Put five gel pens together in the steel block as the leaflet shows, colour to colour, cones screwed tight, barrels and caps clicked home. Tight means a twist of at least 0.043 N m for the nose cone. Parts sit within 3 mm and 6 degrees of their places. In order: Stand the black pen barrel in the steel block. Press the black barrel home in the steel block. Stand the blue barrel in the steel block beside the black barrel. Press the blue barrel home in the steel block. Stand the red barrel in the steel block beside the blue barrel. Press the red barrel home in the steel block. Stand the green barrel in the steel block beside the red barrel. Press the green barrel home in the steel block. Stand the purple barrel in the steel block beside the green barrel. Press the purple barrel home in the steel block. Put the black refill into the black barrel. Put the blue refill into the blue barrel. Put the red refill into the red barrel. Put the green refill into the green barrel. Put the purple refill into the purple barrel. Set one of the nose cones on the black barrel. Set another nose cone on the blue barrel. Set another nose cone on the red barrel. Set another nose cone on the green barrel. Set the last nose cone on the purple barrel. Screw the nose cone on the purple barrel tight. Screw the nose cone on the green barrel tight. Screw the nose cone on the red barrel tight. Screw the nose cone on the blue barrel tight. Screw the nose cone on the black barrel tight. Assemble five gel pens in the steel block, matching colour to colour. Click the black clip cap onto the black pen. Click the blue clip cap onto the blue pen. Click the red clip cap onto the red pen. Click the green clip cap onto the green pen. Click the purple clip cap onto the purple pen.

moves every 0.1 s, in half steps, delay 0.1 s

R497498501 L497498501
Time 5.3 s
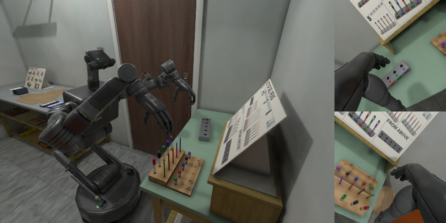C525 R489581385500600500589500455096t515488623i521606624m504606625r487607622l472604602e408574362 L523590471500600500411500545096t515512623i521394624m504394625r487393622l472396602e491578551

R497492501 L497492501
R495478502e492476503 L496478500e499498491
R493462501499500497500e484454507 L495462502499500497500e497490486
R493448501e479438509 L493448501e493480484
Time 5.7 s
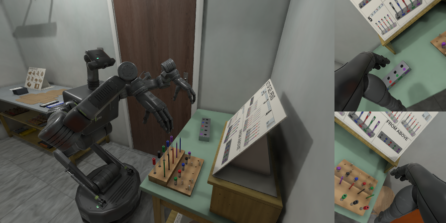C525 R489579385500600500589500455096t515488623i521606624m504606625r487607622l472604602e408573363 L523587471500600500411500545096t515512623i521394624m504394625r487393622l472396602e491578551

R493444501e486438514 L495444502e492474482
R497448501e488442514 L497448501e492470484
R500454500e490448513 L498454499e489468489
R500462500e489454511 L498462499e488468493
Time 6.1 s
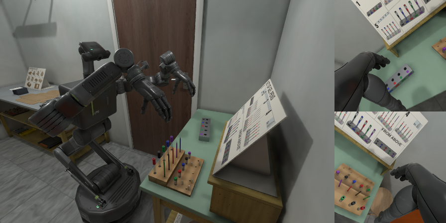C525 R488568385501600500589499455096t515488623i521606624m504606625r487607622l472604602e404560365 L522576472501600499411501545096t515512623i521394624m504394625r487393622l472396602e489573548

R497454501e488446513 L498456499e488462493
R497456501e489448511 L497456501e488464493
R498452499e490446513 L497452501e489462491
R500456500e491448511 L498454499e489462491
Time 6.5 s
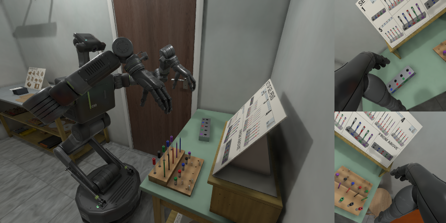C525 R488559385501600500589499455096t515488623i521606624m504606625r487607622l472604602e402550367 L522568472501600500411501545096t515512623i521394624m504394625r487393622l472396602e487565546

R500456500e491448511 L500456500e489462491
R498456499e493448512 L500456500e489462491
R498454499e493446512 L500454500e489462489
R498452499500500500500e493442512 L500450500500500500500e491462485
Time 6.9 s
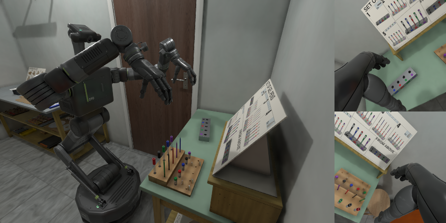C525 R488551385500600500589499455096t515488623i521606624m504606625r487607622l472604602e400539369 L523559471501600500411501545096t515512623i521394624m504394625r487393622l472396602e485558545

R500456500e495446511 L498456499e493466486
R501464498e496454509 L499464497e493472486
R500476500500500500500e496464505 L501476498e492482488
Re497478503 L500488500500500500500e495496491
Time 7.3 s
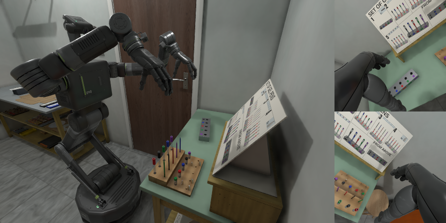C525 R489543385500600500589500455096t515488623i521606624m504606625r487607622l472604602e399528371 L523551471500600500411500545096t515512623i521394624m504394625r487393622l472396602e483551543

R498498499 Le499504491
R498500499
L498492499500500500500
L497494501
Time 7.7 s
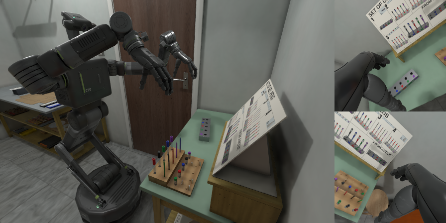C525 R489543384500600500589500455096t515488623i521606624m504606625r487607622l472604602e398526371 L523551471500600500411500545096t515512623i521394624m504394625r487393622l472396602e482551541

hold
hold
Li498500500m500512501r500507501l500501501
Li496500500m500543488r500533498l502518507
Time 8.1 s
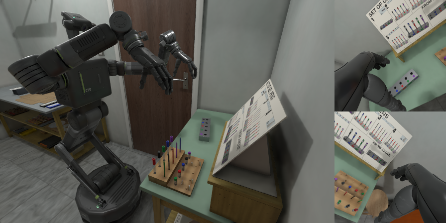C525 R489542384500600500589500455096t515488623i521606624m504606625r487607622l472604602e398526371 L523551471500600500411500545096t515512623i521394624m504394625r487393622l472396602e482551541

Li495500500m501558464r501561474l505549500
Lm502543455r502554453l507562474
Li498500500m502519466r499529452l504542454
Lm501504486r500507473l502515462
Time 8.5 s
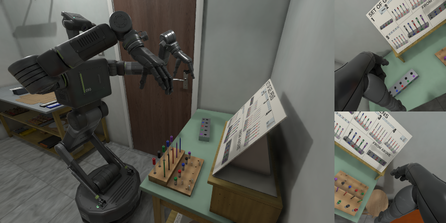C525 R489542384500600500589500455096t515488623i521606624m504606625r487607622l472604602e398526371 L523551471500600500411500545072t515512623i516396624m505454586r488458586l478456591e482551541

Lm500502493r501501489l500501483
Lm500500495r501500495
R487498499 Lt500495501i500505501l501499496
R468498493 Lt500490502i500510502m500500499
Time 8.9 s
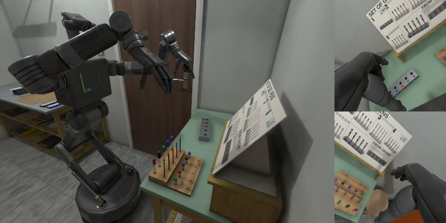C525 R489542384500600500589500455096t515488623i521606624m504606625r487607622l472604602e398526371 L523551471500600500411500545072t515512623i515395624m506456575r490460567l478462563e482551541

R441496485 Lt500488501i500512501
R414496478 Lt500487500i500513500l500500499
R396496475502500501500 Lt500490500i500511500
R388498472 Lt500489500i500512500
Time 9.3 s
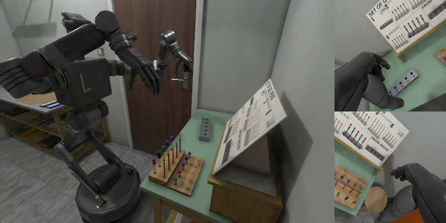C525 R474542381501600500589499455096t515488623i521606624m504606625r487607622l472604602e386528363 L523551471500600500411500545046t515495625i515413625m506456574r490460566l479461560e482551541

R388498472 Lt500488500i500512500
R390498474 Lt500489500i500512500
R390498474 Lt500490500i500512500
R390498474 Lt500491500i500507500
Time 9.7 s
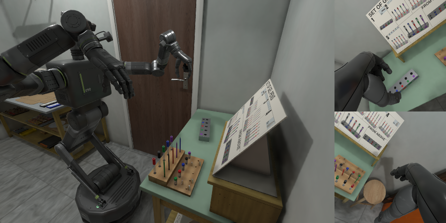C525 R455542375501600500589500455096t515488623i521606624m504606625r487607622l472604602e372530357 L523551471500600500411500545028t515484625i516426626m506456574r490460566l478461560e482551541

R390498472 Lt500491500i500505500
R390496474 Lt500498499i500505499
R390496474 Lt501488497i502517496m500500498r500500498l500500498
R391496475 Lt499497500i499502500m501500500r501500500l501500500
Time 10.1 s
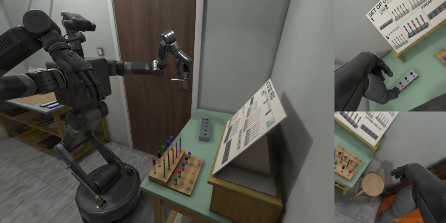C525 R430542369501600500589500455096t515488623i521606624m504606625r487607622l472604602e347536354 L523551471500600500411500545012t516474624i516437624m506456574r490460566l478461559e482551541

R400498476 Lt500490498i500507498m500500499r500500499l501500499
R421498483 Lt499503501i498492502m500500501r500500501l500500501
R448498490 Lt500503501
R476498496
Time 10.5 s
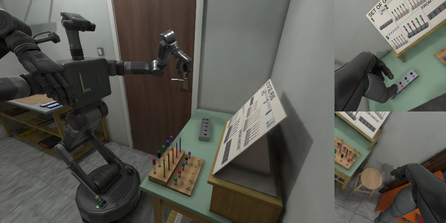C525 R415542365500600500589500455096t515488623i521606624m504606625r487607622l472604602e333539355 L523551471500600500411500545007t515469623i515438625m506456574r490460565l479461559e482551541

Li500498500
hold
R501496503
hold
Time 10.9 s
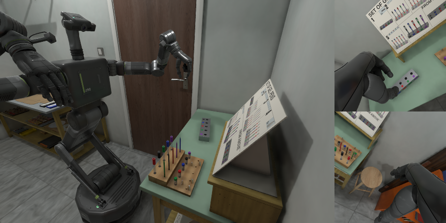C525 R413542364500600500589500455096t515488623i521606624m504606625r487607622l472604602e330539356 L523551471500600500411500545012t515473624i515434625m506456574r490460566l478461560e482551541

hold
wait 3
R498496504 L498496506
hold
hold
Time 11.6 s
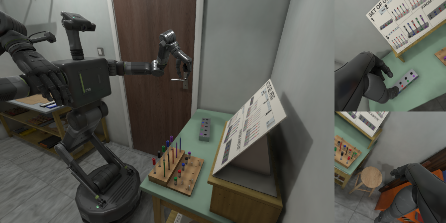C525 R413542364500600500589500455096t515488623i521606624m504606625r487607622l472604602e331539356 L523550471500600500411500545012t515473624i515434625m506456574r490460566l478461560e482551541

R498496504
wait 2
B502500499
B511500494
B523501487
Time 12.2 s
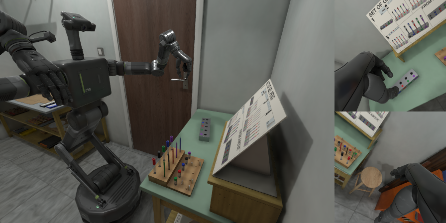C525 R413542364500600500589500455096t515488623i521606624m504606625r487607622l472604602e331539356 L523550471500600500411500545012t515473624i515434625m506456574r490460566l478461560e483551541

B536501479
B545501474
B552501471
B556501469
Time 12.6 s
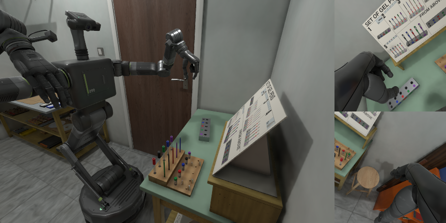C525 R420542355500600500586500449096t515488623i521606624m504606625r487607622l472604602e339539350 L536551454500600500414500551012t515473625i515434625m506456574r490460566l478461560e504551523

B555501469
B551501471
B544501475
B534500480
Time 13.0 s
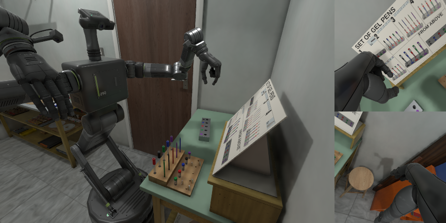C525 R428542342500600501582501442096t515488623i521606624m504606625r487607622l472604602e345539345 L552551431499600500418499558012t515473625i515434625m506456574r490460566l478461560e522551506

B522500487
B510500494
hold
hold
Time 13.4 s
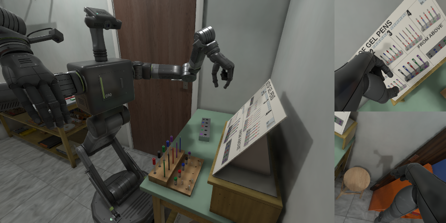C525 R431542334500600501579501439096t515488623i521606624m504606625r487607622l472604602e348539342 L559551418500600500421500561012t515473625i515434625m506456574r490460566l478461560e533551495

hold
hold
hold
hold
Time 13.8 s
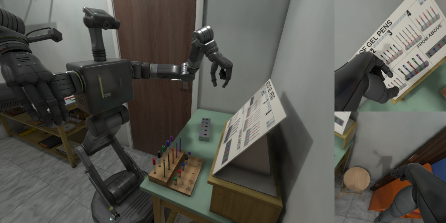C525 R430542335500600500579500439096t515488623i521606624m504606625r487607622l472604602e348539342 L558550419500600500421500561012t515473625i515434625m506456574r490460566l478461560e532551495

hold
hold
L472508495498496499500
L444522484498492499500e500506496
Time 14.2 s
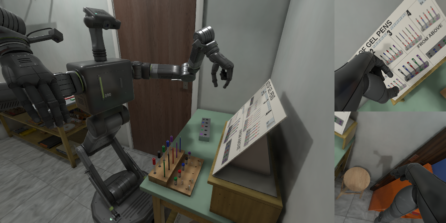C525 R431542335500600500579500439096t515488623i521606624m504606625r487607622l472604602e348539342 L558550419500600500421500561012t515473625i515434625m506456574r490460566l478461560e532551495

L422540475499490497500e500504496
L416550472499488497500e500498500
L412558473499488497500e499494493
L412562473498488499500e498494484
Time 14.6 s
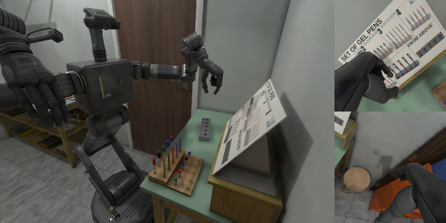C525 R431542335500600500579500439096t515488623i521606624m504606625r487607622l472604602e348539342 L545558414501600499417502556012t515473625i515434625m506456574r490460566l478461560e532552495

L414564473498488499500e498488480
L414566472500488500500e496480468
L414564472500488500500e493478458
L416568472498488499500e488472450
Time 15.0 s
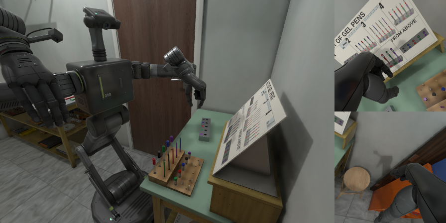C525 R431542335500600500579500439096t515488623i521606624m504606625r487607622l472604602e348539342 L528571408503600499413503548012t515473625i515434625m506456574r490460566l478461560e532549491

L416568474498488499500e486476445
L417566475498488499500e481476436
L417570475498486499500e473478424
L420568474499486497500e465478417
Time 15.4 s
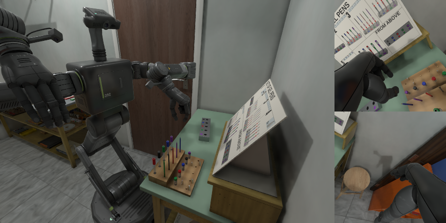C525 R430542335500600500579500439096t515488623i521606624m504606625r487607622l472604602e348539342 L511585402504600498409504541012t515473625i515434625m506456574r490460566l478461560e529545480

L420572474499488497500e459492414
L422572475498488499500e456518417
L433568479498488499500
L446564484498490499500
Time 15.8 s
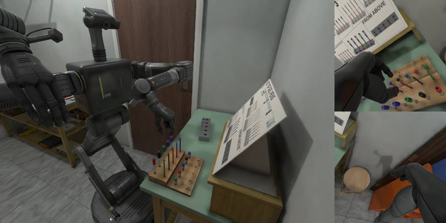C525 R430542335500600500579500439096t515488623i521606624m504606625r487607622l472604602e348539342 L495599396506600498406506532012t515473625i515434625m506456574r490460566l478461560e522543463

L471554492
L489540500500498500500
L499522502
hold
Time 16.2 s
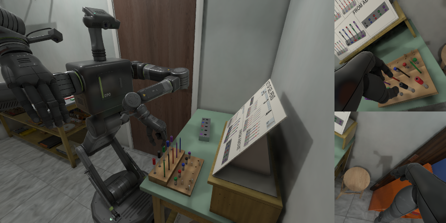C525 R430542335500600500579500439096t515488623i521606624m504606625r487607622l472604602e348539342 L488611393507600498404507528012t515473625i515434625m506456574r490460566l478461560e517551456

hold
hold
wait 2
L512480524
L523466548e528474537
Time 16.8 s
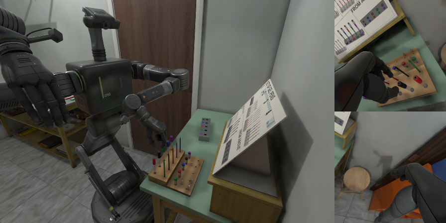C525 R430542335500600500579500439096t515488623i521606624m504606625r487607622l472604602e348539342 L488612393507600498404507528012t515473625i515434625m506456574r490460566l478461560e516552455

L537462573e540452560
L544472587e540428570
L548482593e538428581
L548492593e537454589
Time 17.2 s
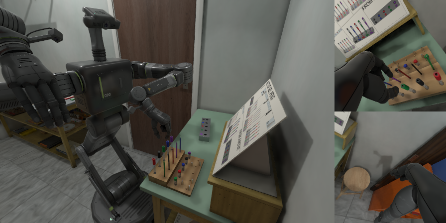C525 R431542335500600500579500439096t515488623i521606624m504606625r487607622l472604602e348539342 L495606408507600498404507528012t515473625i515434625m506456574r490460566l478461560e525539471

L541508584e531488582
L533522567e523508566
L521530539e512516535
L508532516
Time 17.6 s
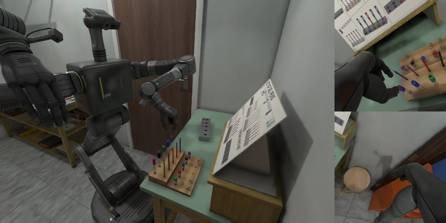C525 R431542335500600500579500439096t515488623i521606624m504606625r487607622l472604602e348539342 L502607422507600498404507528012t515473625i515434625m506456574r490460566l478461560e529538482

L501524503
L500508500
hold
hold
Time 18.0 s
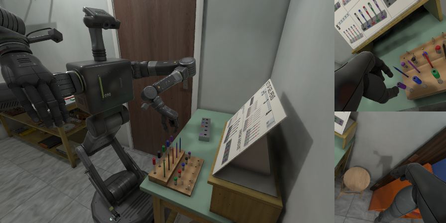C525 R430542335500600501579500439096t515488623i521606624m504606625r487607622l472604602e348539342 L503612424507600498404507528012t515473625i515434625m506456574r490460566l478461560e530541484

hold
hold
hold
hold
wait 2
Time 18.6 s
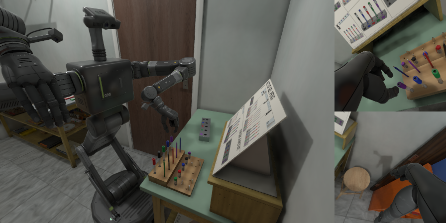C525 R430542335500600500579500439096t515488623i521606624m504606625r487607622l472604602e348539342 L503612424507600498404507528012t515473625i515434625m506456574r490460566l478461560e530541484

L502498501
hold
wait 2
L489482480
L477466456
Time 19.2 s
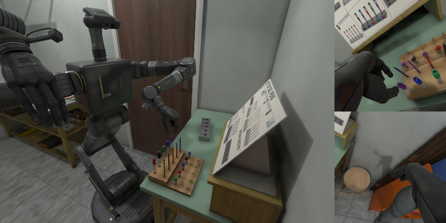C525 R431542335500600500579500439096t515488623i521606624m504606625r487607622l472604602e348539342 L503611423507600498404507528012t515473625i515434625m506456574r490460566l478461560e530541483

L462462428e471482423
L455472415e463488411
L454484408e455494408
L455494410
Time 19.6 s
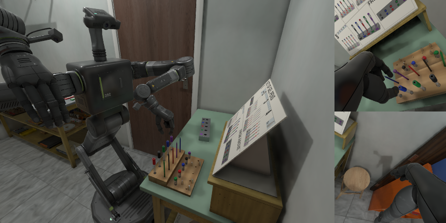C525 R430542335500600501579500439096t515488623i521606624m504606625r487607622l472604602e348539342 L495605406507600499404507528012t515473625i515434625m506456574r490460566l478461560e523539466

L459508421
L467522439
L479530466
L492532488
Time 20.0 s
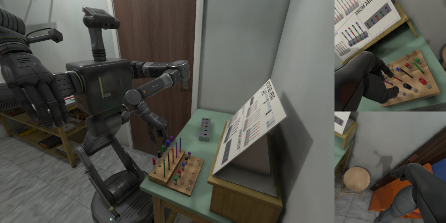C525 R430542335500600500579500439096t515488623i521606624m504606625r487607622l472604602e348539342 L488609393507600499404507528012t515473625i515434625m506456574r490460566l478461560e515542454

L500520500
L503508503
hold
hold
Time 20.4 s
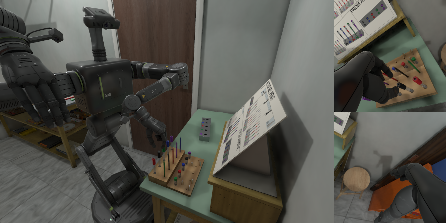C525 R431542335500600500579500439096t515488623i521606624m504606625r487607622l472604602e348539342 L488612393507600498404507528012t515473625i515434625m506456574r490460566l478461560e515544454

hold
L501522503
L501546503e493522491
R501498503 L501552503
L501538503
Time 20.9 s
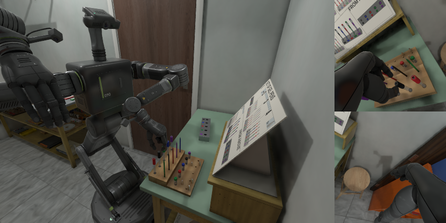C525 R430542335500600500579500439096t515488623i521606624m504606625r487607622l472604602e348539342 L488616393507600498404507528012t515473625i515434625m506456574r490460566l478461560e515547453

L501520503
L499508502
hold
hold
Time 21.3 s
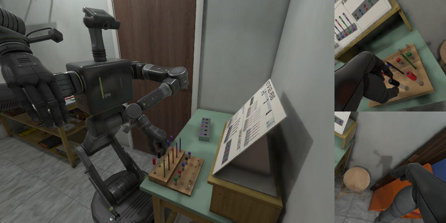C525 R431542335500600500579500439096t515488623i521606624m504606625r487607622l472604602e348539342 L488622393507600498404507528012t515473625i515434625m506456574r490460566l478461560e514550453

hold
Lt500494500i500504500
hold
Lt500494500i500504500
Lt500495500i500504500
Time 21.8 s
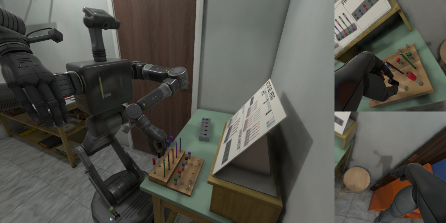C525 R431542335500600500579500439096t515488623i521606624m504606625r487607622l472604602e348539342 L488622393507600498404507528005t515467625i515438625m506456574r490460566l478461560e514550453

Lt500495500i500504500
Lt500495500i501504500
Lt500497499i500502499
Lt501494498i501507498m500500498r500500499l501500498
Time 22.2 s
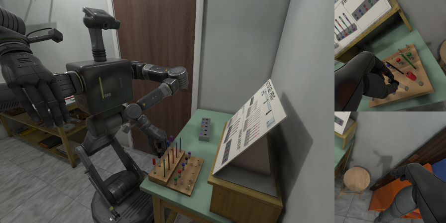C525 R431542335500600500579500439096t515488623i521606624m504606625r487607622l472604602e348539342 L488622393507600498404507528001t515464625i516440626m506456574r490460566l478461560e514550453

Lt501490496i501511496m500500497r500500497
Lt501489496i502511496m500500497l501500497
L501490503t501488496i502511496m500500497r500500497
L501478503m500500497r500500497l501500497
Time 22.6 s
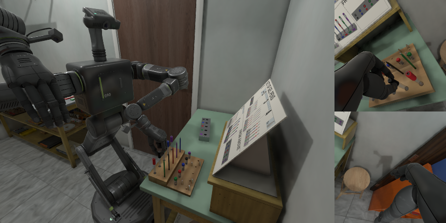C525 R431542335500600500579500439096t515488623i521606624m504606625r487607622l472604602e348539342 L488621393507600498404507528000t515464624i516441625m506456571r490460563l479461557e514549453

L501460503m500500497r500500497
L499446502t502488496m500500497r500500497l500500498
L500432504m500500497r500500497l500500498e504460506
L502418505e506450511
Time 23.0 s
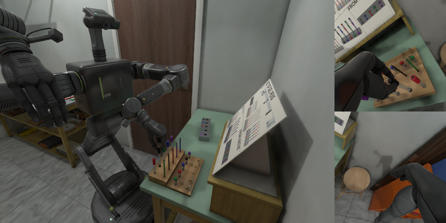C525 R431542335500600500579500439096t515488623i521606624m504606625r487607622l472604602e348539342 L488612393507600498404507528000t515464624i516441625m507456567r490460559l479461554e515544454

L508406512i501510497m500500497r500499498l500499498e510444519
L513394521e514440529
Re500502500 L523392533e513420542
L533394546m500499498r499499499l500499499e516408561
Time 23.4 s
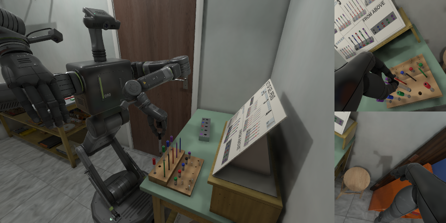C525 R431542335500600500579500439096t515488623i521606624m504606625r487607622l472604602e349539342 L491592396507600498404507528000t515463624i516441625m507456564r490459557l479460552e518531460

L543406559e516406578
L550418572e520420594
L557434582t503489497r500498499l500499499e525446608
L562450590e528474615
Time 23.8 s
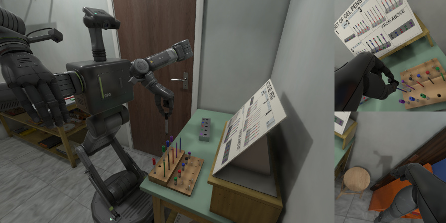C525 R431542335500600500579500439096t515488623i521606624m504606625r487607622l472604602e349539342 L499577407507600498404507528000t515463624i516441625m507455563r490459557l478459551e521518473

L568466593e530496622
L571476596e523506628
L572488599e517518632
L571496600e509530636
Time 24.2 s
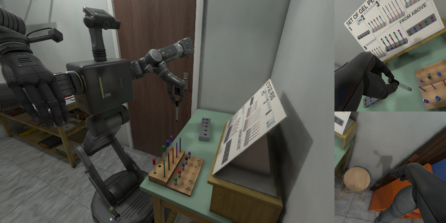C525 R431542335500600500579500439096t515488623i521606624m504606625r487607622l472604602e348539342 L512570426507600498404507528000t516463624i516441625m507455563r490457556l478458551e526515498

L570502598e500538636
L572508599e489546634
L572514599
L570518598
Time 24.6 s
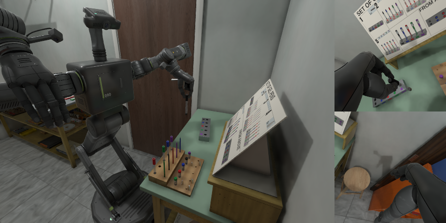C525 R430542335500600501579500439096t515488623i521606624m504606625r487607622l472604602e348540342 L526571445507600498404507528000t516463624i516441625m507455563r490457556l478458551e526523525

L569524595
L570526593
L570528593
L570532593
